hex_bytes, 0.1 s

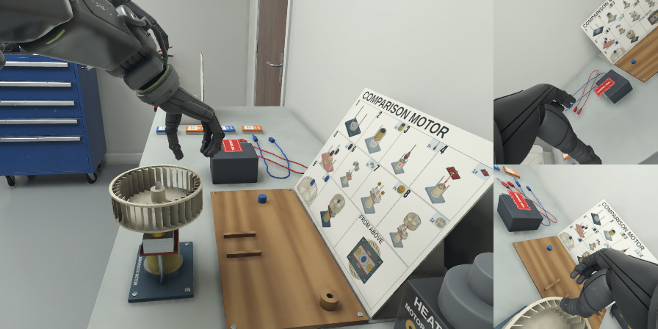R -83 214 542, 1 100 3, 85 -2 52, 32, tips 13 17 104, 18 62 105, 3 61 105, -11 62 102, -23 63 92. L -262 97 953, 0 100 0, -99 0 -16, 81, tips 13 10 103, 18 -89 104, 3 -90 105, -11 -90 102, -24 -88 86. Base. Camera 1266, 1 40 92, 100 -4 0

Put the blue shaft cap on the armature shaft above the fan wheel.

8628F084580E8037CF989800800800800800800800800800800800800800800800800800800800800800000800800800800800800800800800800800800800800800800800800
